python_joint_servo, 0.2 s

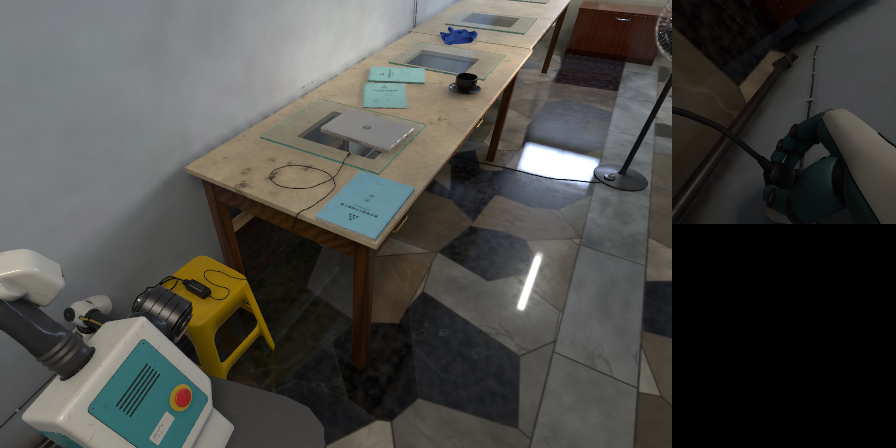R joints 56 11 65 47 -74 -93, 678 -231 344, 30 -5 -95, 20 98 1, 22, tips 17 28 124, 24 64 125, 7 67 125, -10 43 56, -22 42 51. Torso joints 22. Base. Camera -403 222 1579, 24 -72 -65, -95 -30 -2
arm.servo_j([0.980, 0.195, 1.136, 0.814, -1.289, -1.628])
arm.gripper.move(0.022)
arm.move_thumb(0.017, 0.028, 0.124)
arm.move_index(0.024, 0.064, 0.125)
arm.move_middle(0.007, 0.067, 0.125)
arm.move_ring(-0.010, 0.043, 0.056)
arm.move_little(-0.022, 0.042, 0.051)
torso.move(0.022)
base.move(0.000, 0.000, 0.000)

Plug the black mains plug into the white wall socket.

arm.servo_j([0.996, 0.195, 1.115, 0.815, -1.279, -1.639])
arm.gripper.move(0.007)
arm.move_thumb(0.017, 0.059, 0.112)
arm.move_index(0.021, 0.048, 0.119)
arm.move_middle(0.006, 0.052, 0.118)
arm.move_ring(-0.011, 0.043, 0.056)
arm.move_little(-0.021, 0.041, 0.051)
